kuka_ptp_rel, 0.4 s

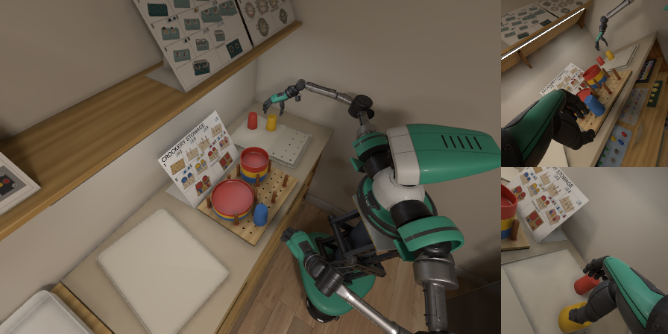R joints 81 109 -69 83 110 -53 -21, 399 -668 1056, 14 -1 -99, 98 -13 14, 77, tips 15 1 125, 21 93 126, 4 93 126, -12 94 122, -27 94 107. L joints 77 69 -57 111 -56 58 139, 460 139 1085, 10 -36 -93, -24 90 -37, 31, tips 15 -24 125, 21 -70 125, 3 -70 125, -13 -71 122, -28 -72 110. Torso joints 248. Base. Camera 683 465 1895, -10 -65 -75, -99 11 4

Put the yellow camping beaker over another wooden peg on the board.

R: PTP_REL {A1 0.60, A2 -3.74, A3 -6.56, A4 -13.27, A5 7.92, A6 2.32, A7 -12.85}
R: GRIP(77.3)
L: PTP_REL {A1 -0.04, A2 0.09, A3 0.03, A4 0.03, A5 0.09, A6 0.00, A7 -0.08}
L: GRIP(31.4)
